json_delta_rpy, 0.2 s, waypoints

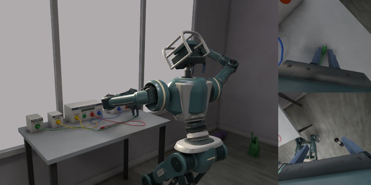R 361 -421 365, 0 0 -100, 0 -100 0, 110. L 507 83 25, 25 -27 -93, -74 -67 0, 23. Base. Camera -938 896 562, 85 -49 -21, -50 -87 2

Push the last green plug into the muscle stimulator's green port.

{"left": {"position": {"x": 1.1, "y": 0.3, "z": -6.1}, "rotation": {"roll": 0.0, "pitch": -0.1, "yaw": 0.0}}, "base": {"forward": 0.2, "left": 0.0, "turn_left": 0.0}}
